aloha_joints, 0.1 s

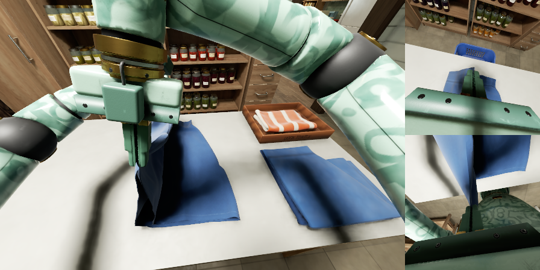R joints 119 4 -71 96 -97 115 64, 344 78 267, -25 20 -95, -5 -98 -19, 3. L joints 98 18 -68 69 79 -97 -103, 742 118 167, 61 0 -79, 0 -100 0, 3. Torso joints 218. Base. Head -6 43. Camera 203 -8 436, 73 -7 -68, -10 -100 0
[1.712, 0.306, -1.193, 1.209, 1.383, -1.688, -1.806, 0.03, 2.077, 0.073, -1.233, 1.682, -1.697, 2.010, 1.110, 0.02, 0.218, 0.000, 0.000, 0.000, -0.100, 0.749]

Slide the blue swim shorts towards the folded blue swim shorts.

[1.717, 0.247, -1.218, 1.168, 1.356, -1.703, -1.768, 0.00, 2.029, 0.167, -1.218, 1.806, -1.704, 1.978, 1.141, 0.00, 0.218, 0.000, 0.000, 0.000, -0.099, 0.748]
